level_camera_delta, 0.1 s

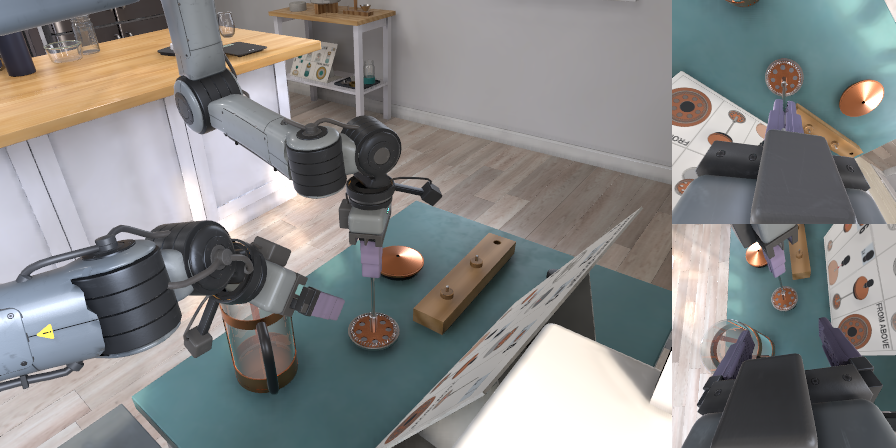R -68 422 507, 43 71 57, 80 0 -60, 94. L 31 485 640, 0 100 0, 23 0 97, 5. Base. Camera 636, -3 53 85, 100 6 0

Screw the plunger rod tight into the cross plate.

R500500500 L500501500500511500495 B500500500
